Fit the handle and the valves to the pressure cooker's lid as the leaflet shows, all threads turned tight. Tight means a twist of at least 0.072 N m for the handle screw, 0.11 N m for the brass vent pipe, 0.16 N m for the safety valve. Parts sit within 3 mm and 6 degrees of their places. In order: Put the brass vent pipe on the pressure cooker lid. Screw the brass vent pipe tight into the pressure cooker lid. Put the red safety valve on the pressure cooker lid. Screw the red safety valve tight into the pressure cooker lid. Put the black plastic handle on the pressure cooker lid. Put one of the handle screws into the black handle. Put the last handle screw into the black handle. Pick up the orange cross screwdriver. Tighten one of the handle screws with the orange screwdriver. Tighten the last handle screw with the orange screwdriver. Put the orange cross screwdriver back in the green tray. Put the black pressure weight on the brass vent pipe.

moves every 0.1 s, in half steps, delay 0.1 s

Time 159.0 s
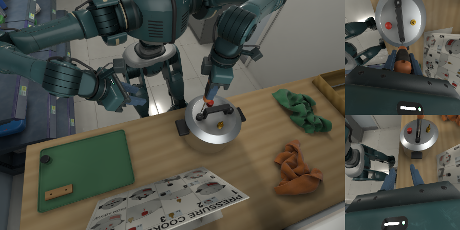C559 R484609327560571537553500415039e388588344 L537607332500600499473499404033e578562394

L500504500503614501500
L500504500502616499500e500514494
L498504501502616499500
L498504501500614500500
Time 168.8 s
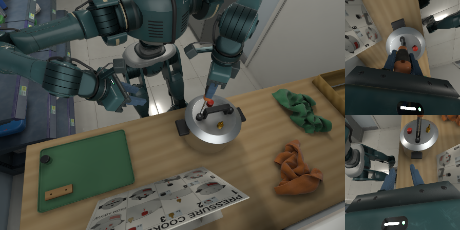C559 R484609327560571537553500415039e388588344 L536606332500600500525500597033e567545400

L499512498
L500510500500508500500
L499506503500548500500
L501506502500590500500
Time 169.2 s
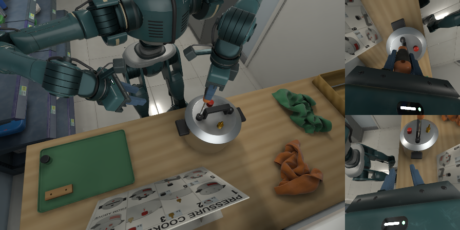C559 R484609327560571537553500415039e388588344 L536607332501600500539500592033e568547399

L501506502501610502500
L501506502501614502500
L501506502501616502500
L500506500503616501500e514522491
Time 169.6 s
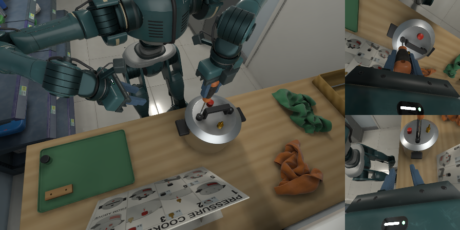C559 R484609327560571537553500415039e388588344 L536607332500600499595500532033e573552397

L500506500503614501500
L501506502501614502500
L501506502501616502500
L500506500501616502500
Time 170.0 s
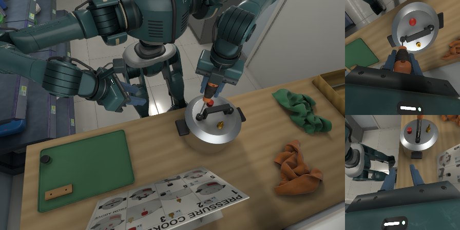C559 R484609327560571537553500415039e388588344 L537607332500600499586499448033e576556396

L500506500503614501500
L500506500500614500500e506518494
L500506500501616502500
L502506499501616502500
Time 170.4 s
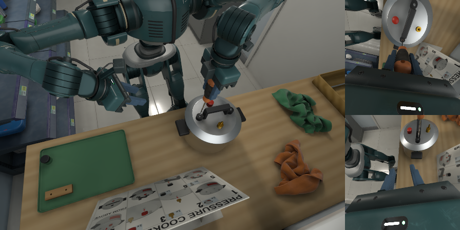C559 R484609327560571537553500415039e388588344 L537607332500600499516499401033e577561394

L500506500501614502500
L500506500500614500500
L500506500500616500500e505514496
L500506500501616502500
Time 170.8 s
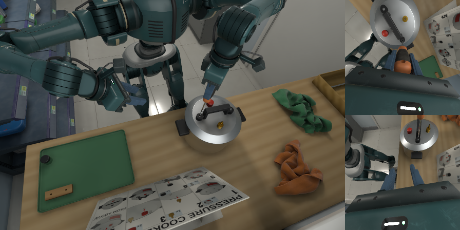C559 R484609327560571537553500415039e388588344 L537607332500600499435500424033e579564393

L499506498501616502500
L499506498500614500500
L498506501500614500500
L498506501500608500500
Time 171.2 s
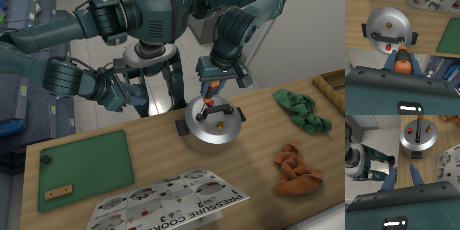C559 R484609327560571537553500415039e388588344 L537607332500600499400500500033e579568392

L500506500501568502500
L500506500503524501500
hold
hold
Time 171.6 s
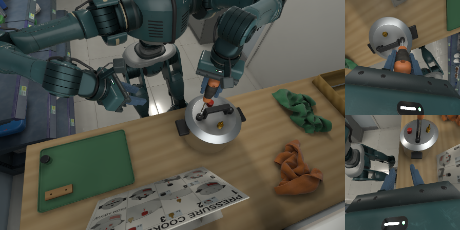C559 R484609327560571537553500415039e388588344 L537607332500600500404500529033e579569391

L500496500
L500490500500492500500
L500488500500452500500
L500494500500410500500e495480506
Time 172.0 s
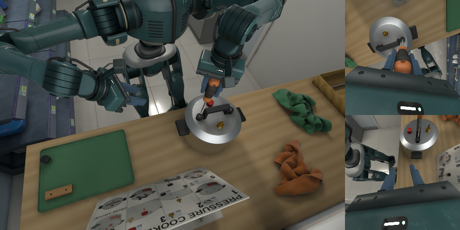C559 R484609327560571537553500415039e388588344 L537606332500600500401500514033e579568391

L500498500500392500500
L501498502500388500500
L501500502500386500500
L500500500502386499500
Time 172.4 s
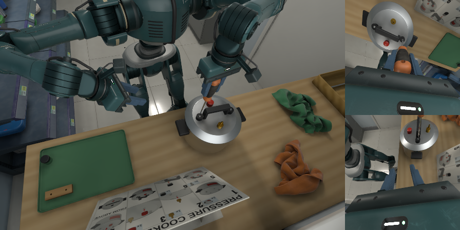C559 R484609327560571537553500415039e388588344 L537606332500600500424500435033e578564393

L500500500502388499500
L500500500500388500500
L501498502499386498500e497478509
L501498502500386500500
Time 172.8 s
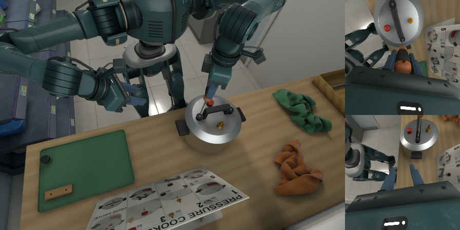C559 R484609327560571537553500415039e388588344 L537606332500600500500500400033e577561394

L498500501500388500500
L500500500502388499500
L500498500499386498500e488476508
L498500501499386498500
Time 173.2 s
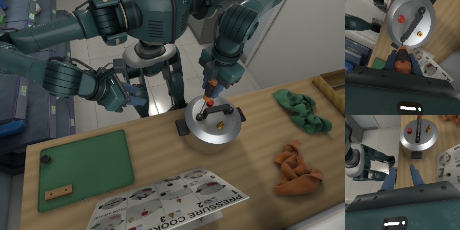C559 R484609327560571537553500415039e388588344 L537606332500600500576500435033e576556396

L498500501500388500500
L500500500500388500500
L502500499500386500500e484474509
L500498500500386500500
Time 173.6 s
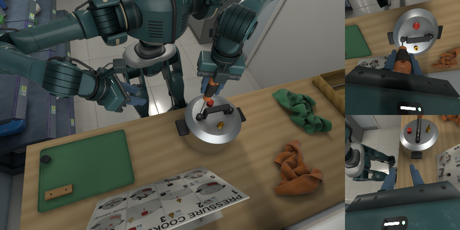C559 R484609327560571537553500415039e388588344 L537606332500600500599500516033e573552397

L498498501501388497500
L497500499502388499500
L499500498500386500500
L502498499500394500500
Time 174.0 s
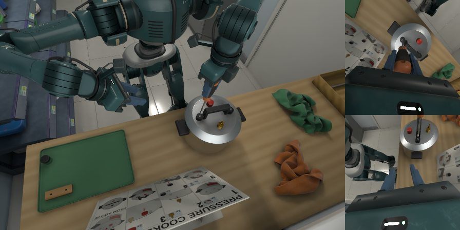C559 R484609327560571537553500415039e388588344 L536606332500600500551500586033e569547399

L500500500500436500500
L500500500500478500500
L500500500
hold
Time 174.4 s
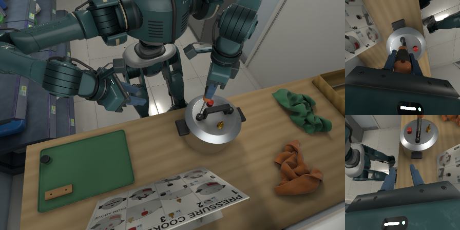C559 R484609327560571537553500415039e388588344 L536606332500600500524500597033e568546400

hold
L501504502
L503508501
L502508499
L500508500500506500500
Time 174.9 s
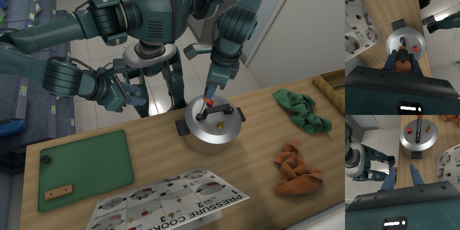C559 R484609327560571537553500415039e388588344 L537607332500600500525500597033e568546399

L498506501500546500500
L501504502500588500500e513512494
L501504502500606500500
L501504502500608500500
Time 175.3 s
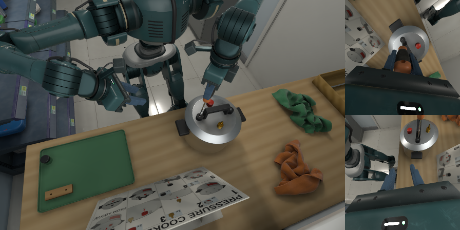C559 R484609327560571537553500415039e388588344 L537607332500600499564501577033e571548399

L501504502503610501500
L501504502503610501500
L501504502502608499500
L501504502500602500500
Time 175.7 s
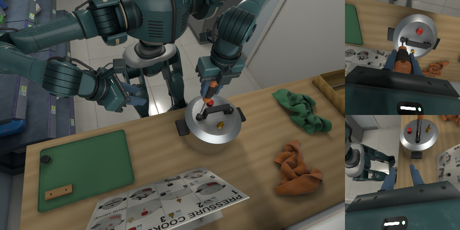C559 R484609327560571537553500415039e388588344 L537607332500600499600500505033e574554397

L503504501503584501500
L503504501503568501500e505510494
L501504502502560499500
L501504502502558499500
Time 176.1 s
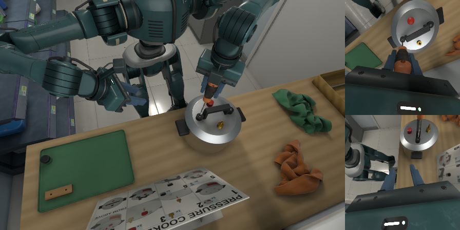C559 R484609327560571537553500415039e388588344 L537607332500600499586500448033e576556396

L501504502502558499500
L501504502502558499500
L501504502502558499500
L501504502502554499500
